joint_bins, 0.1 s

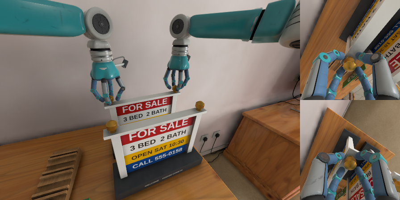R joints 69 34 -56 62 73 -92 -137, 575 -216 267, -1 0 -100, -100 9 1, 35, tips 0 -24 123, 24 0 123, 0 24 123, -25 0 123. L joints 77 19 -68 63 78 -89 146, 526 53 262, -1 0 -100, -3 -100 0, 35, tips 0 24 123, 24 0 123, 0 -24 123, -24 0 123. Torso joints 579. Base. Head -12 29. Camera 166 -18 441, 86 -18 -48, -20 -98 0

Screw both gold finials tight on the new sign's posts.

128 129 128 128 130 129 104 71 128 128 128 128 128 128 128 128 128 128 128 128 126 129 130 130 125 128 153 70 128 128 128 128 128 128 128 128 128 128 128 128 128 128 128 128 128 128
